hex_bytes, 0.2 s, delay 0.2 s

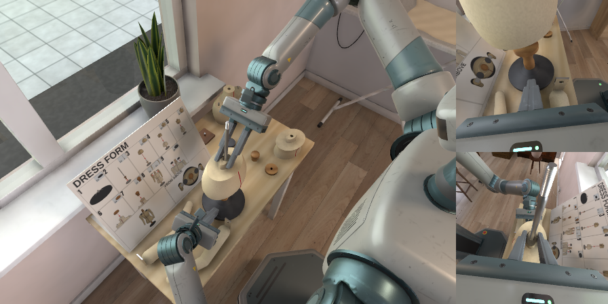R 15 692 467, -38 74 -55, -82 0 57, 28. L -13 919 412, 36 65 67, 88 0 -47, 0. Base. Camera 948, 3 81 58, 100 -4 0

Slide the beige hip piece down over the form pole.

79A7FF871800800800FFA800800800800800800FFE800800800
